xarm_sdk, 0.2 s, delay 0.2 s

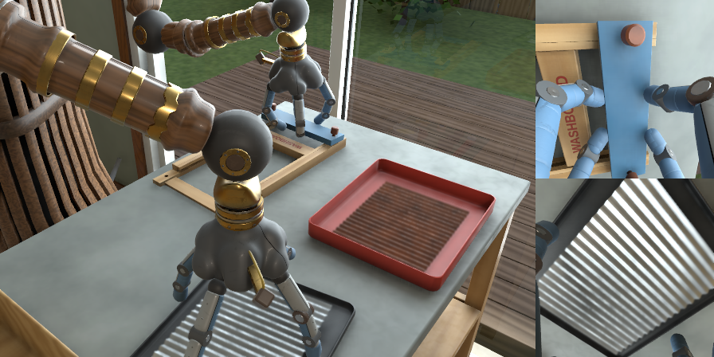R 584 -660 57, 0 0 -100, -93 36 0, 195, tips 0 -109 179, 146 0 157, 0 110 179, -144 0 160. L 609 -1 46, 9 15 -98, -17 98 13, 64, tips 0 44 178, 42 -2 177, 3 -39 177, -45 5 177. Base. Camera 688 -1190 638, -11 84 -54, 99 13 0
right.set_servo_cartesian([583.7, -659.6, 56.6, -179.8, 0.0, -111.0])
right.set_gripper_position(850)
right.move_thumb(0.0, -109.4, 178.9)
right.move_index(146.3, 0.0, 157.3)
right.move_middle(-0.1, 110.3, 179.0)
right.move_ring(-143.7, -0.3, 159.7)
left.set_servo_cartesian([609.3, -0.7, 45.6, 172.4, 6.8, -170.9])
left.set_gripper_position(279)
left.move_thumb(0.0, 44.3, 177.9)
left.move_index(41.7, -2.2, 177.3)
left.move_middle(2.7, -39.4, 176.5)
left.move_ring(-44.9, 5.5, 177.3)
base.move(0.0, 0.0, 0.0)

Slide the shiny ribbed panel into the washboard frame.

right.set_servo_cartesian([583.4, -658.7, 47.3, -179.8, 0.0, -111.0])
right.move_thumb(0.0, -109.2, 179.0)
right.move_index(146.3, 0.0, 157.4)
right.move_middle(0.3, 110.5, 179.0)
right.move_ring(-146.7, -0.3, 156.8)
left.set_servo_cartesian([608.4, 0.1, 39.3, 173.0, 6.2, -170.7])
left.set_gripper_position(214)
left.move_thumb(0.0, 35.8, 175.7)
left.move_index(32.7, 7.2, 174.3)
left.move_middle(-5.1, -30.5, 173.0)
left.move_ring(-34.8, -0.8, 174.4)
